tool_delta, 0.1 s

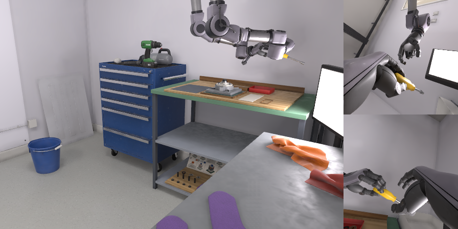R 606 83 1533, 32 50 81, 52 -81 29, 53, tips 15 13 124, 24 80 126, 5 80 125, -11 40 66, -27 38 59. L 607 101 1634, 87 27 -41, 9 73 68, 17, tips 13 -30 123, 22 -59 124, 5 -66 125, -12 -42 56, -28 -40 51. Base. Camera 1243, 0 29 96, 100 -1 0

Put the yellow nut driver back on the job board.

R507512522484510494501t500500500i500500500r500500500l500500500 L501499500502501501485t504465484i499515494m500522489r500500500l500500500 B500500500
